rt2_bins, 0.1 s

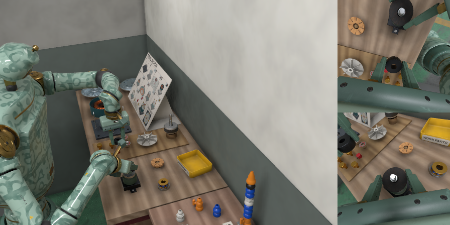R 484 -68 98, 35 68 -64, 89 -45 0, 55. L 445 36 155, 2 1 -100, -96 -29 -2, 35. Camera 600 -1172 973, 5 86 -50, 100 -8 -4

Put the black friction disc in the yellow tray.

0 128 128 136 128 128 128 151 128 128 128 128 128 128 197
